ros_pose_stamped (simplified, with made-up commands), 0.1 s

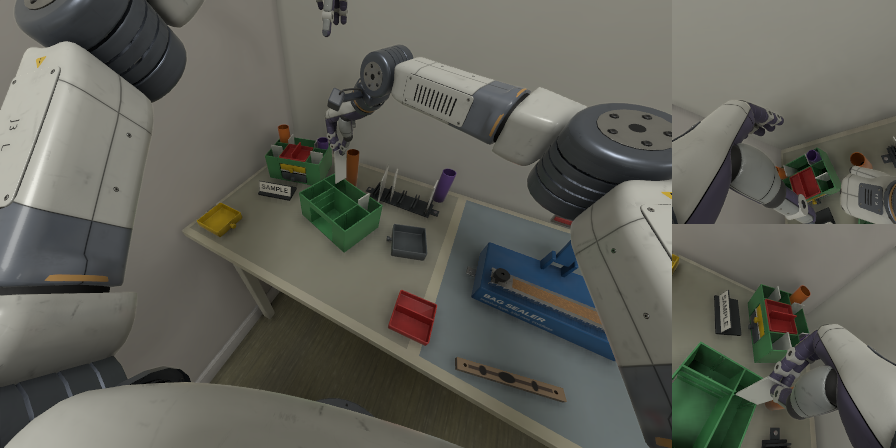R 659 139 200, 1 1 -100, 58 81 1, 0, tips 15 38 123, 23 51 125, 6 52 124, -10 42 56, -22 42 51. L 719 167 439, 0 0 -100, -100 0 0, 96, tips 15 12 123, 21 -106 124, 4 -106 125, -13 -107 122, -28 -104 102. Base. Head 14 49. Camera 126 19 534, 64 16 -75, 24 -97 0
right_pose: {position: {x: 0.6586, y: 0.1393, z: 0.2000}, orientation: {x: 0.307, y: 0.952, z: 0.005, w: 0.006}}
right_gripper: {position: 0.0000}
right_thumb: {thumb_x: 0.0149, thumb_y: 0.0376, thumb_z: 0.1234}
right_index: {index_x: 0.0230, index_y: 0.0505, index_z: 0.1251}
right_middle: {middle_x: 0.0061, middle_y: 0.0520, middle_z: 0.1243}
right_ring: {ring_x: -0.0100, ring_y: 0.0425, ring_z: 0.0559}
right_little: {little_x: -0.0218, little_y: 0.0418, little_z: 0.0506}
left_pose: {position: {x: 0.7192, y: 0.1673, z: 0.4389}, orientation: {x: 0.707, y: -0.707, z: 0.000, w: 0.000}}
left_gripper: {position: 0.0960}
left_thumb: {thumb_x: 0.0151, thumb_y: 0.0120, thumb_z: 0.1231}
left_index: {index_x: 0.0211, index_y: -0.1057, index_z: 0.1242}
left_middle: {middle_x: 0.0040, middle_y: -0.1062, middle_z: 0.1253}
left_ring: {ring_x: -0.0125, ring_y: -0.1069, ring_z: 0.1215}
left_little: {little_x: -0.0281, little_y: -0.1044, little_z: 0.1022}
base: {forward: 0.0000, left: 0.0000, turn_left: 0.000}
head: {pan: 0.240, tilt: 0.851}

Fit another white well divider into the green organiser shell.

right_pose: {position: {x: 0.6597, y: 0.1388, z: 0.1985}, orientation: {x: 0.311, y: 0.950, z: 0.013, w: 0.001}}
right_thumb: {thumb_x: 0.0164, thumb_y: 0.0494, thumb_z: 0.1194}
right_index: {index_x: 0.0212, index_y: 0.0432, index_z: 0.1221}
right_middle: {middle_x: 0.0057, middle_y: 0.0471, middle_z: 0.1220}
right_ring: {ring_x: -0.0105, ring_y: 0.0420, ring_z: 0.0565}
right_little: {little_x: -0.0214, little_y: 0.0418, little_z: 0.0506}
left_pose: {position: {x: 0.7193, y: 0.1673, z: 0.4388}, orientation: {x: 0.707, y: -0.707, z: 0.000, w: 0.000}}
base: {forward: -0.0001, left: -0.0002, turn_left: 0.000}
head: {pan: 0.238, tilt: 0.851}
